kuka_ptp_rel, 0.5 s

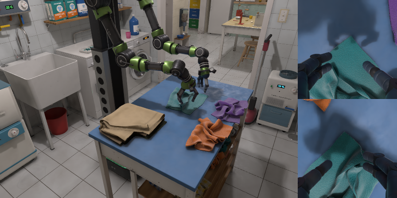R joints -9 18 76 25 -62 138, 622 -91 937, 0 -1 -100, -70 -71 1, 58, tips 0 -38 145, 12 37 146, -12 37 146. L joints -6 20 73 27 -63 135, 637 121 937, 0 0 -100, 71 -71 0, 58, tips 0 38 145, 12 -37 146, -12 -37 146. Torso joints 780. Base. Camera 1110 -1167 1638, -51 70 -51, 82 57 -3

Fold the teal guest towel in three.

R: PTP_REL {A1 0.55, A2 2.40, A3 -5.96, A4 3.83, A5 0.38, A6 -7.72}
R: GRIP(62.5)
R: SET_thumb({thumb_x 0.0, thumb_y -2.3, thumb_z 0.0})
R: SET_index({index_x 0.0, index_y 2.8, index_z 0.0})
R: SET_middle({middle_x 0.0, middle_y 2.9, middle_z -0.1})
L: PTP_REL {A1 -0.30, A2 1.19, A3 -4.44, A4 2.02, A5 1.32, A6 -4.70}
L: GRIP(63.0)
L: SET_thumb({thumb_x 0.0, thumb_y 1.7, thumb_z 0.0})
L: SET_index({index_x 0.0, index_y -2.9, index_z 0.0})
L: SET_middle({middle_x 0.0, middle_y -2.5, middle_z 0.0})
